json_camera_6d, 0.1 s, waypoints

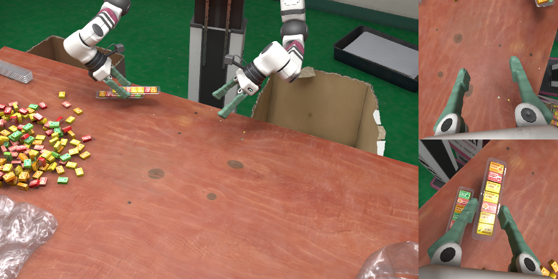R -271 -163 1637, 59 58 57, 8 65 -75, 42. L 35 -105 1490, -70 61 38, -16 -65 74, 80. Camera 1029, 6 -76 -65
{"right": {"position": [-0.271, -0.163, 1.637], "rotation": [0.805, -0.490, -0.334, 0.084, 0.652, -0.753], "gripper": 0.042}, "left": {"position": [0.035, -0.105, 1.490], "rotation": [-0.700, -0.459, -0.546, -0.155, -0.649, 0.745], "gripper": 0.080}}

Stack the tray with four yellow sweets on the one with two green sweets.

{"right": {"position": [-0.313, -0.181, 1.675], "rotation": [0.795, -0.526, -0.302, 0.146, 0.649, -0.747], "gripper": 0.028}, "left": {"position": [0.035, -0.105, 1.490], "rotation": [-0.701, -0.458, -0.547, -0.157, -0.649, 0.744], "gripper": 0.080}}
